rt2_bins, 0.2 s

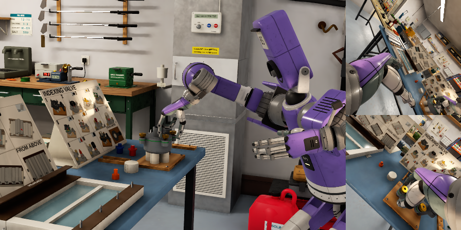R 532 -136 1005, 1 0 -100, 87 -49 1, 25, tips 15 24 125, 16 84 126, 6 44 74, -10 40 66. L 422 284 1080, 33 -93 -18, -92 -36 17, 96, tips 15 12 123, 21 -106 124, 4 -106 125, -13 -107 122. Base. Camera 1173 1317 1373, -40 -90 -18, -92 40 3

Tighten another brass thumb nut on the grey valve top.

0 134 116 128 128 128 128 214 128 128 128 128 124 127 128 128 128 128 128 128 128 128 128 128 128 128 0 128 128 128 128 128 128 128 128 128 128 128 128 128 128 128
